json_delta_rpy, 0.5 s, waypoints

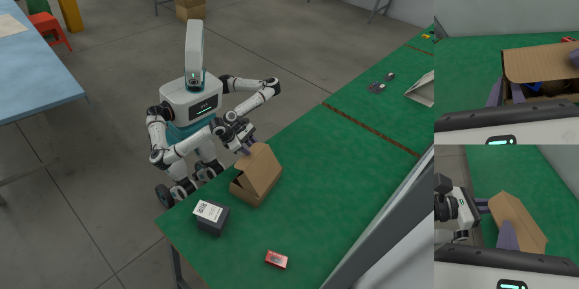R 523 -40 1013, 24 57 -79, 92 -38 0, 0. L 532 79 921, 82 20 -54, 25 -97 2, 20. Base. Camera 1097 -789 2004, -51 48 -71, 66 75 4

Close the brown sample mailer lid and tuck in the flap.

{"right": {"position": {"x": -1.3, "y": -0.8, "z": -3.1}, "rotation": {"roll": 0.0, "pitch": 0.0, "yaw": -0.1}}, "left": {"position": {"x": -38.9, "y": 27.5, "z": 49.3}, "rotation": {"roll": -0.2, "pitch": 2.8, "yaw": -7.1}, "grip": 0.19}, "base": {"forward": 0.1, "left": 0.0, "turn_left": 0.0}}
